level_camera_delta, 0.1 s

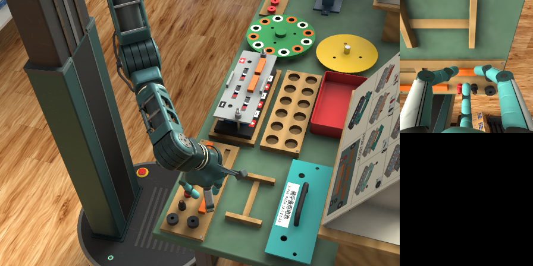R -65 1061 758, 0 100 0, -76 0 -65, 37, tips 0 -27 152, 23 13 153, -23 13 153. Base. Camera 1114, -6 74 67, 100 8 0

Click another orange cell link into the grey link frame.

R500513500500500500501t500500500i500500500m500500500 B500500500
